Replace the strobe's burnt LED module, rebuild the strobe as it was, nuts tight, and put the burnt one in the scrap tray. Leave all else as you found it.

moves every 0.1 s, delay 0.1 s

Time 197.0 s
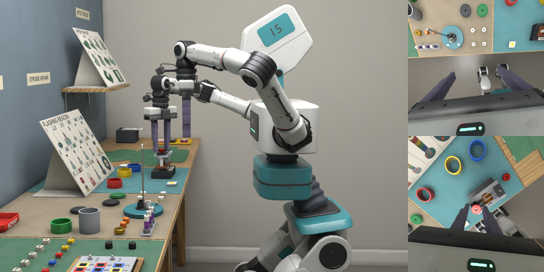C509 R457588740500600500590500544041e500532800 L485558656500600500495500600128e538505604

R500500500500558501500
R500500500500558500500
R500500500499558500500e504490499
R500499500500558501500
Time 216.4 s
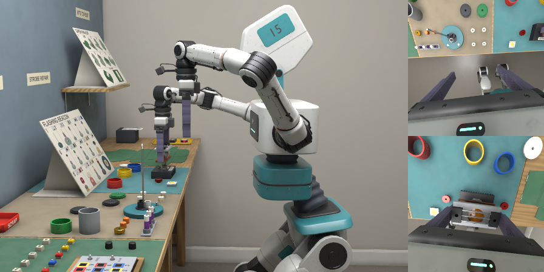C509 R458596751500600500510500599107e502541810 L485558656500600500495500600128e538505604

R500473500e502487497
R500476500e502486496
R500481500
R500486500
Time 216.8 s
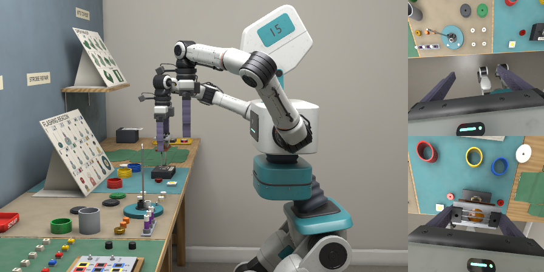C509 R458587751500600500511500599107e503537808 L485558656500600500495500600128e538505604

hold
R500498500
hold
hold
R494499499
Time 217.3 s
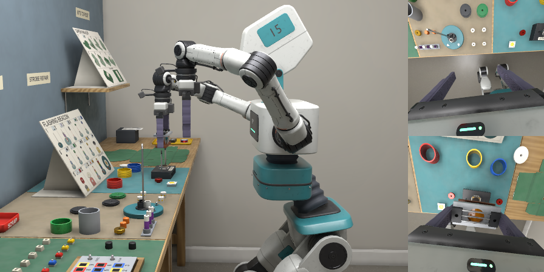C509 R458584751500600500511500599107e503535808 L485558656500600500495500600128e538505604

R486499498
R480502498
R476506498500499501500
R475515498
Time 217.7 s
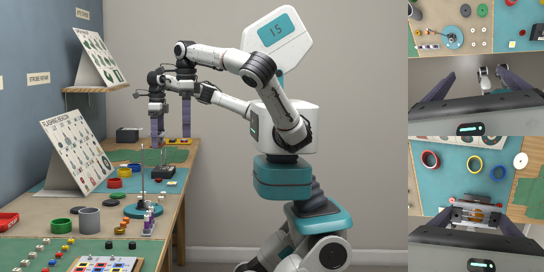C509 R451585750501600500510500599107e501535804 L485558656500600500495500600128e538505604

R477523497
R480528498
R482529498
R485528499500499500500
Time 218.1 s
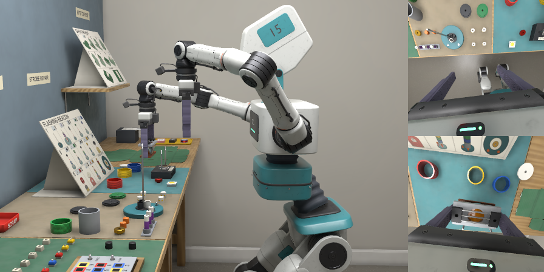C509 R441595749500600500510500600107e497540799 L485558656500600500495500600128e538505604

R489525498
R493524499500500501500
R498523500
R500521500
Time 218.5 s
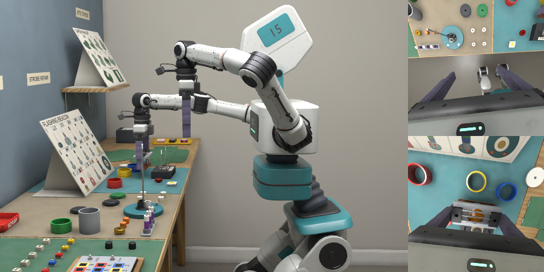C509 R437608748500600500509500600107e495547796 L485558656500600500495500600128e538505604

R500518500
R501515500
R500510500
R500505500
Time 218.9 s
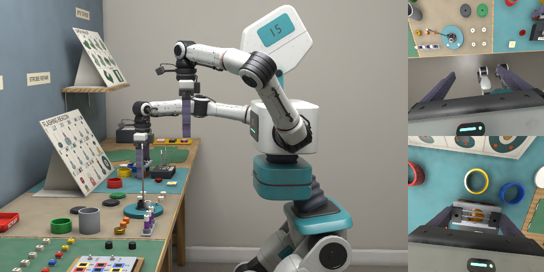C509 R437615748500600500509500600107e494550797 L485558656500600500495500600128e538505604

hold
hold
R500502500500500500521
hold
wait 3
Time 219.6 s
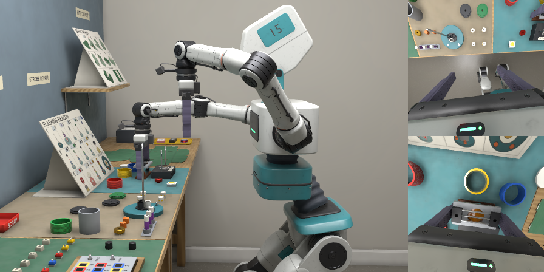C509 R437615748500600500509500600122e494550797 L485558656500600500495500600128e538505604

hold
R500495500
R500485500
R500471500
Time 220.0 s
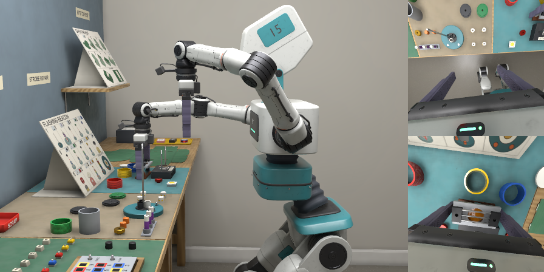C509 R437614748500600500509500600128e494550797 L485558656500600500495500600128e538505604

R500458500e502477495
R507453501
R519455502
R530462503500500500460
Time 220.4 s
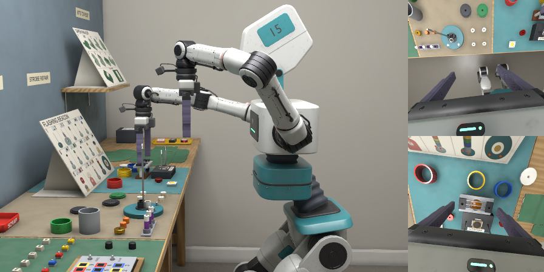C509 R441594749499600500509500600128e497539798 L485558656500600500495500600128e538505604

R538469504500501500460
R537480504500501499460
R529491503
R518498502500500499460
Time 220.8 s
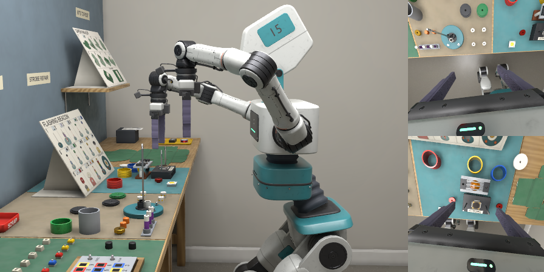C509 R455584750499600500510500600113e501535805 L485558656500600500495500600128e538505604

R508500501500500499460
R502500500500500499460
R500500500500500499460
R500500500500500500477
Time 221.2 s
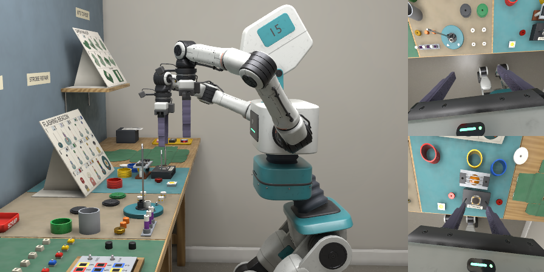C509 R458584751500600500510500600044e503535808 L485558656500600500495500600128e538505604

R500500500500500500500
hold
hold
hold
R500510500
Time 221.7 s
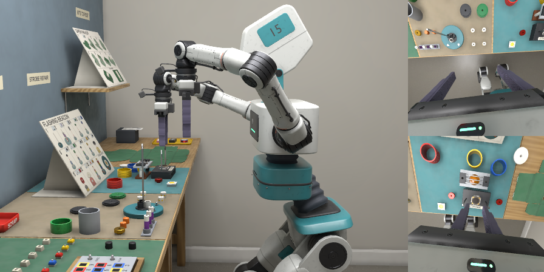C509 R458584751500600500510500600039e503535808 L485558656500600500495500600128e538505604

R500521500
R499530500
R500534500
R500534500e500512505
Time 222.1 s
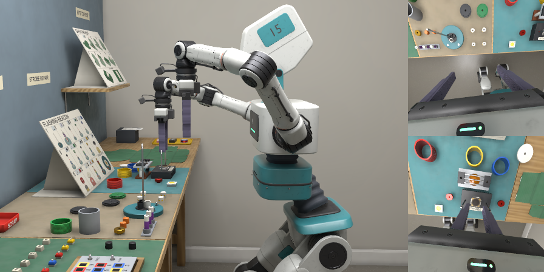C509 R458592751500600500510500600039e503539809 L485558656500600500495500600128e538505604

R500529500
R500522500
R500515500
R500507500
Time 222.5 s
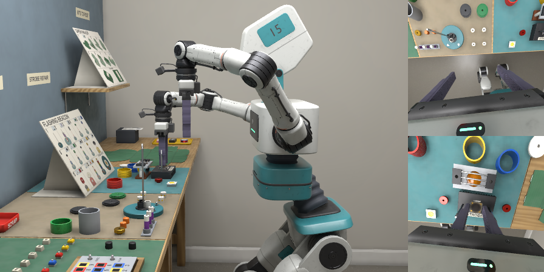C509 R458605751500600500510500600039e502544811 L485558656500600500495500600128e538505604

hold
hold
R500500500500500500461
hold
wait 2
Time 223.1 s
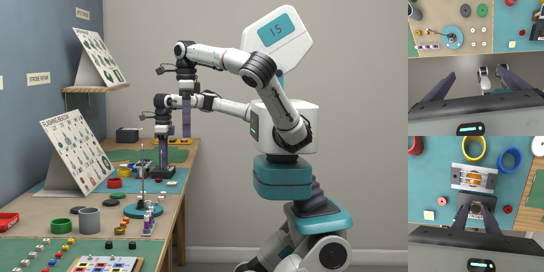C509 R458607751500600500510500600039e502545811 L485558656500600500495500600128e538505604

hold
hold
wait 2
R500490500
R500479500
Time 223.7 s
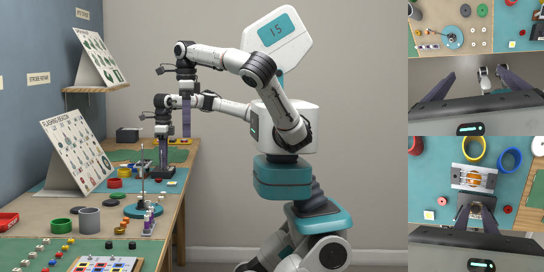C509 R458605751500600500510500600033e502544811 L485558656500600500495500600128e538505604

R500466500
R500457499
R500455497
R499460493
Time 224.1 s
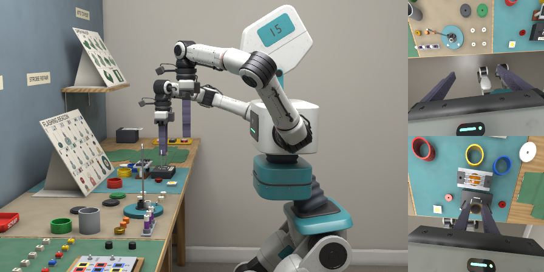C509 R458590750500600500510500600033e503539809 L485558656500600500495500600128e538505604

R497475479e493484478
R494491464e488489469
R493503455e485495464
R493510452e485500462
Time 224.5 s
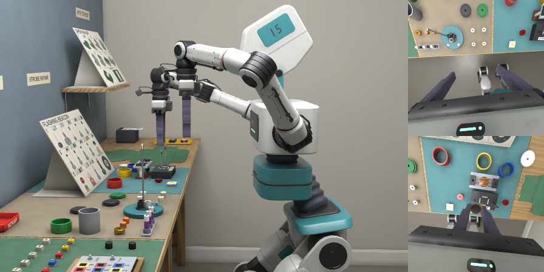C509 R456581739500600500510500600033e500533800 L485558656500600500495500600128e538505604

R493520455499499500500e487506466
R493529460
R494535463
R495537465
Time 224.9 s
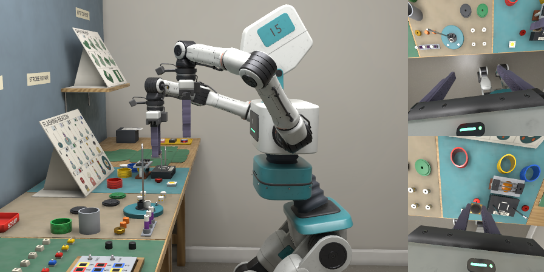C509 R453591720501600500509500600033e493535783 L485558656500600500495500600128e538505604

R495536466
R495534469
R497530479
R498524490
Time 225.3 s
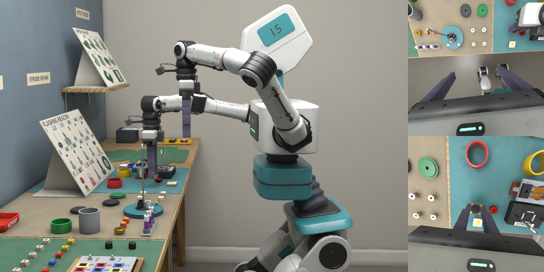C509 R451607705501600500509500600033e490543771 L485558656500600500495500600128e538505604

R499518497
R500512500
R500506500
R500502500
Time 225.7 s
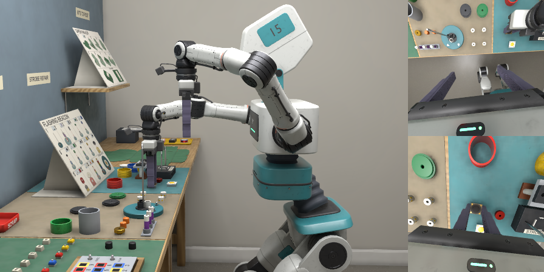C509 R451614704500600500509500600033e489547769 L485558656500600500495500600128e538505604

hold
hold
R500502500500500500510
hold
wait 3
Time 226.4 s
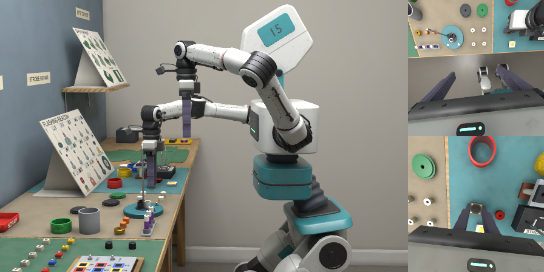C509 R451614704500600500509500600037e489547769 L485558656500600500495500600128e538505604

hold
R500494500
R500485500
R505481502
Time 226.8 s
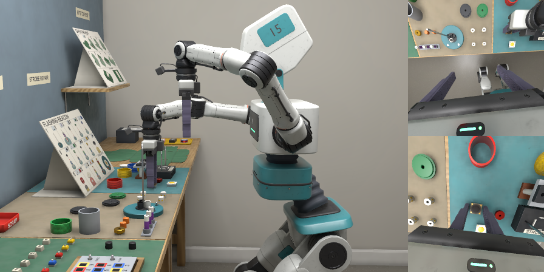C509 R451612704500600500509500600043e489546769 L485558656500600500495500600128e538505604

R514483504
R524488507
R534494510
R534499511
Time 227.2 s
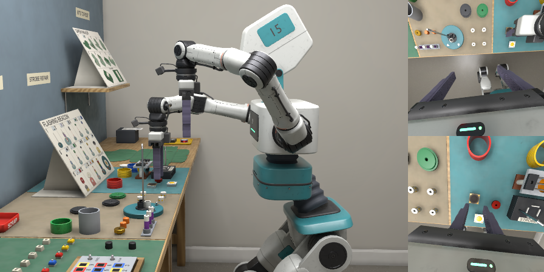C509 R461606707499600500509500600043e490542776 L485558656500600500495500600128e538505604

R526500509
R516500505
Re501497502
R501501500
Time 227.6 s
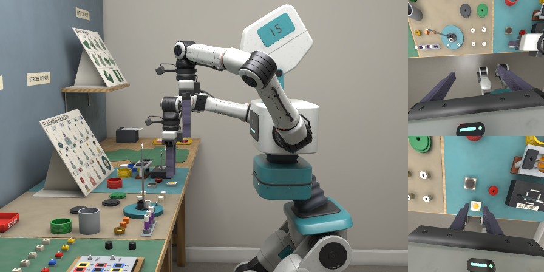C509 R469606710499600500509500600043e491541781 L485558656500600500495500600128e538505604

hold
hold
hold
R501508499
R501516499
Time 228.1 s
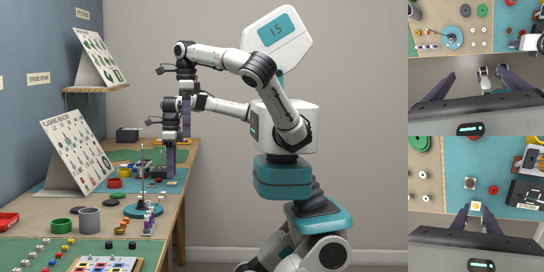C509 R469607709500600500509500600043e491541781 L485558656500600500495500600128e538505604

R501518500
R500515500
R500508500
R500502500
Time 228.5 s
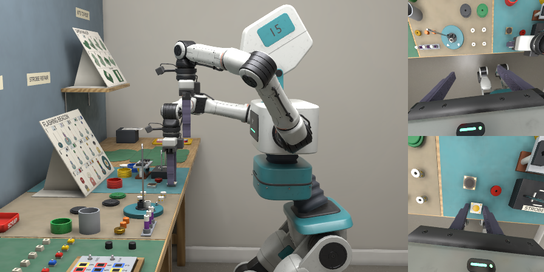C509 R469613709500600500509500600043e491545781 L485558656500600500495500600128e538505604

hold
R500500500500500500460
R500500500500500500460
R500500500500500500460
R500500500500500500460
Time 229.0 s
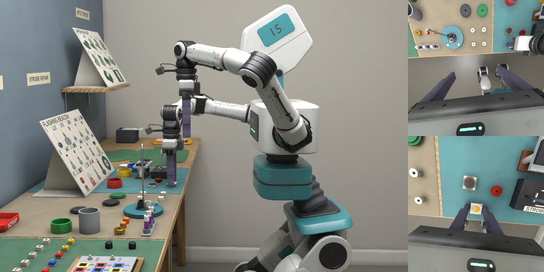C509 R469614709500600500509500600042e491545781 L485558656500600500495500600128e538505604

R500500500500500500490
R500500500500500500490
R500500500500500500490
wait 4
R499493505
R497485511
R495476517
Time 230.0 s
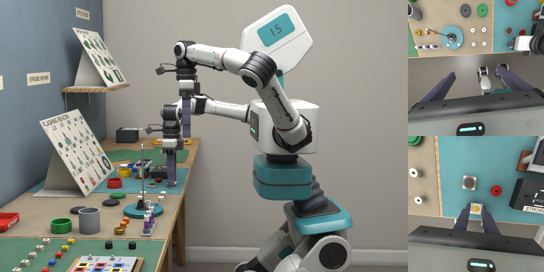C509 R469612711500600500509500600033e491544783 L485558656500600500495500600128e538505604

R494469522
R494464525
R494463526
R493462527
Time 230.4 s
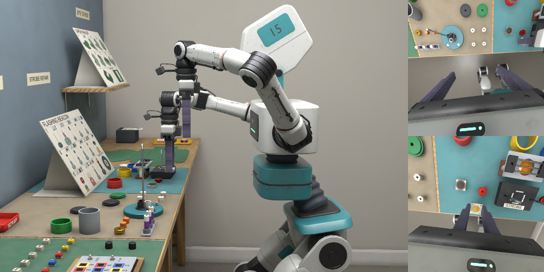C509 R466600719500600499509501600033e494539789 L485558656500600500495500600128e538505604

R492464528e510483514
R491472533
R490481538501501500500
R489491540
